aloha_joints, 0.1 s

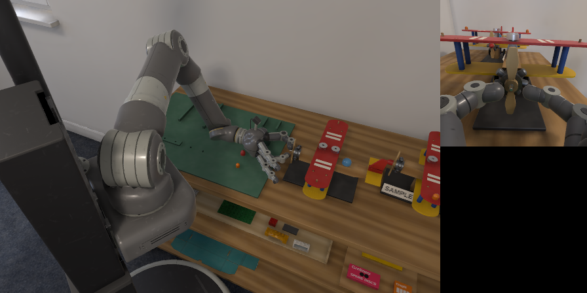R joints -54 77 -21 95 -93 88 -131, 602 50 850, 50 -87 0, -87 -50 -1, 24, tips 0 -25 158, 30 123 158, 0 22 160, -30 123 159. Torso joints 772. Base. Camera -50 -518 1636, 40 63 -67, 84 -55 -2
[-0.936, 1.341, -0.361, 1.658, -1.622, 1.538, -2.287, 0.16, 0.000, -0.025, 0.158, 0.030, 0.123, 0.158, 0.000, 0.022, 0.160, -0.030, 0.123, 0.159, 0.772, 0.000, 0.000, 0.000]

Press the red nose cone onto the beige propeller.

[-0.918, 1.289, -0.323, 1.641, -1.565, 1.539, -2.368, 0.16, 0.000, -0.025, 0.158, 0.030, 0.124, 0.157, 0.000, 0.024, 0.160, -0.030, 0.124, 0.158, 0.773, 0.000, 0.000, 0.000]
